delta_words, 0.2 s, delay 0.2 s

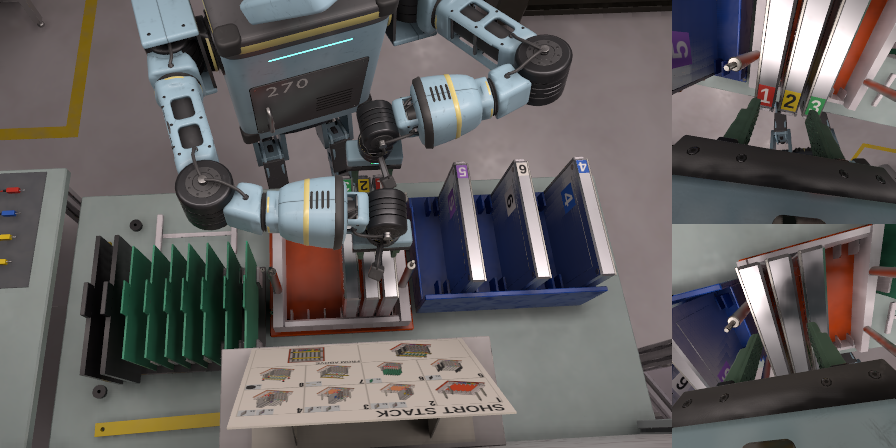R 95 1059 356, 0 100 0, -100 0 -6, 58. L 86 1058 531, 1 100 0, -100 1 -5, 58. Base. Camera 2119, 1 93 37, 100 -1 0

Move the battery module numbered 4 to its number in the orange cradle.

R right 17 up 1 away 6 tipaway 0 L right 17 up 1 away 7 tipaway 0 B500500500
